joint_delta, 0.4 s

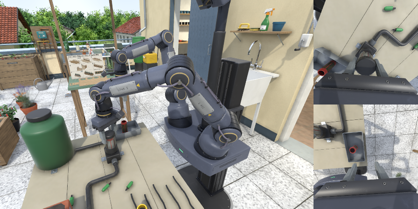R joints -5 5 4 101 -21 78 14, 388 -243 1024, 0 0 -100, 0 -100 0, 54. L joints -30 49 0 69 -18 74 -22, 520 -24 936, 0 0 -100, 86 51 0, 51. Torso joints 444. Base. Camera 563 584 1386, -38 -81 -45, -90 43 -1

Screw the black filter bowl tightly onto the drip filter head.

R501500500501500499500500 L561507614497415522019488 B500500500
